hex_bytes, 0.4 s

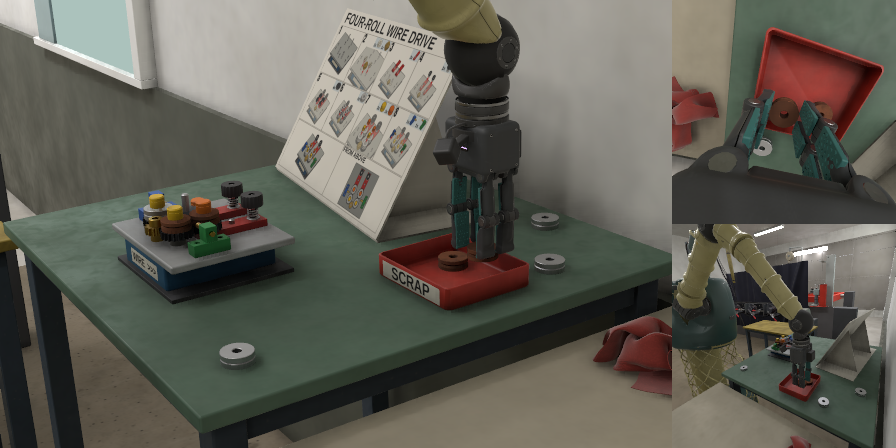R 159 454 1210, 0 100 0, -51 0 86, 36. Base. Camera 1379, -2 34 94, 100 5 0

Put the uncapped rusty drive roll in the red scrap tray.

7FD7FE93E800800800BAC800800800
